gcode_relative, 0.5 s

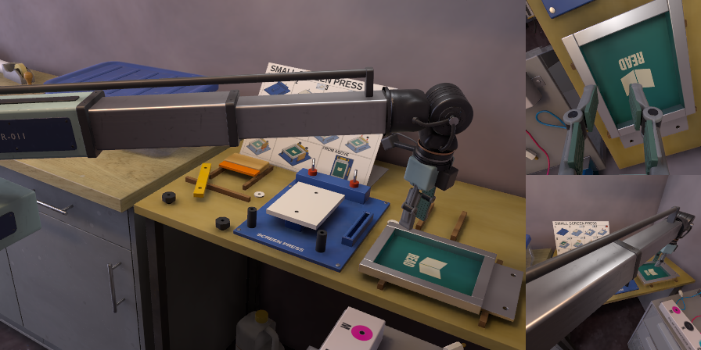R 482 -793 142, 8 9 -99, 95 -30 5, 35. Base. Camera -399 -952 644, 78 44 -45, 51 -86 4

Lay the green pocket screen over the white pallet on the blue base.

G91 G1 X-28.5 Y-37.7 Z-51.7 A6.5 B1.2 C11.1 S35.0
